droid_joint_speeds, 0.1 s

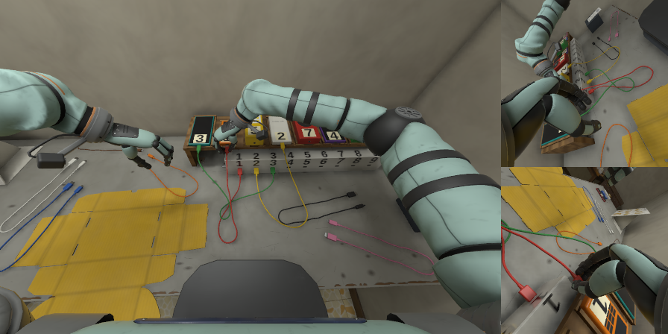R joints 86 29 -71 80 119 -65 -21, 489 77 127, 9 0 -100, -15 99 -1, 8, tips 14 30 104, 20 51 105, 6 50 105. L joints 70 98 -57 131 134 -59 -10, 366 224 217, 0 0 -100, -33 94 0, 29, tips 13 -19 104, 19 -60 105, 5 -60 106. Torso joints 266. Base. Head 0 48. Camera 123 2 534, 59 0 -81, 0 -100 0

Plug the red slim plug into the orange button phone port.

[0.00, 0.00, -0.01, 0.00, 0.00, 0.00, 0.01, 1.00, 0.000, 0.000, 0.000, 0.000, 0.000, 0.000, 0.000, 0.000, 0.000, 0.00, 0.01, 0.00, 0.00, 0.00, 0.00, -0.01, 0.64, 0.000, 0.000, 0.000, 0.000, 0.000, 0.000, 0.000, 0.000, 0.000, 0.000, 0.000, 0.000, 0.00, 0.00, 0.00]
